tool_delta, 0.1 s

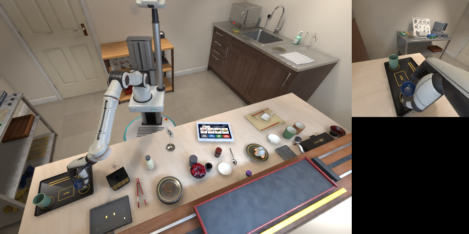R -556 906 353, -16 89 -42, -94 0 35, 30, tips 21 30 176, 21 99 179, 9 64 89, -14 61 80, -31 60 72. Base. Camera 985, 0 72 70, 100 0 0

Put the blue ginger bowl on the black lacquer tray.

R489501524499501501485t501513498i502487498m500500500r500500500l501500501 B500500500
